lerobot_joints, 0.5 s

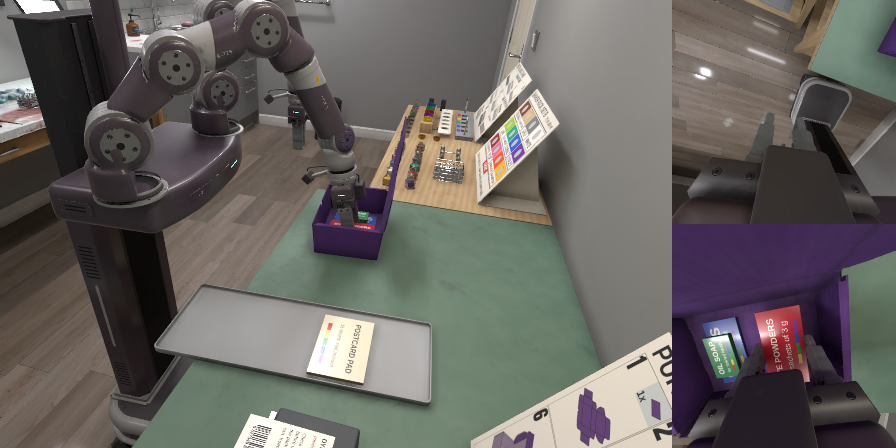R joints -36 41 17 92 -20 20 52, 449 60 45, 21 1 -98, 3 -100 0, 56. L joints 46 8 18 134 1 19 -42, 232 366 125, 0 0 -100, 8 -100 0, 28. Torso joints 687. Base. Camera 563 -820 574, -15 85 -51, 98 20 5
{"right_j1.pos": -35.8, "right_j2.pos": 41.1, "right_j3.pos": 17.5, "right_j4.pos": 92.2, "right_j5.pos": -20.3, "right_j6.pos": 20.1, "right_j7.pos": 52.5, "right_grip.pos": 60, "left_j1.pos": 45.9, "left_j2.pos": 8.2, "left_j3.pos": 18.4, "left_j4.pos": 134.5, "left_j5.pos": 0.6, "left_j6.pos": 19.0, "left_j7.pos": -41.8, "left_grip.pos": 30, "t1.pos": 687.0, "forward.pos": 0.0, "left.pos": 0.0, "turn_left.pos": 0.0}

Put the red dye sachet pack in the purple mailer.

{"right_j1.pos": -35.9, "right_j2.pos": 43.1, "right_j3.pos": 18.9, "right_j4.pos": 90.8, "right_j5.pos": -22.7, "right_j6.pos": 18.0, "right_j7.pos": 55.0, "right_grip.pos": 49, "left_j1.pos": 45.9, "left_j2.pos": 8.3, "left_j3.pos": 18.4, "left_j4.pos": 134.5, "left_j5.pos": 0.5, "left_j6.pos": 19.0, "left_j7.pos": -41.8, "left_grip.pos": 30, "t1.pos": 687.0, "forward.pos": 0.1, "left.pos": -0.3, "turn_left.pos": 0.0}
